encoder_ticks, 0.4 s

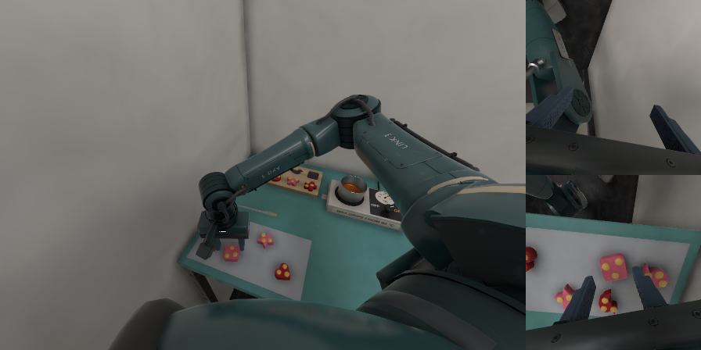R joints 87 27 -110 111 -100 72 114, 370 -73 856, -1 0 -100, 46 89 -1, 53. L joints -54 -3 16 81 -66 20 -156, 42 291 546, 58 -4 -81, 51 79 33, 110. Torso joints 409. Base. Head -27 43. Camera 104 -37 1343, 66 -33 -68, -45 -89 0
3039,2357,800,3314,911,2864,3343,53,1438,2019,2231,2966,1299,2274,275,110,409,0,0,2048,1745,2532

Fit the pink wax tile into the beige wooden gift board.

3010,2348,786,3291,883,2845,3347,53,1438,2019,2231,2966,1298,2274,275,110,409,0,0,2048,1746,2531
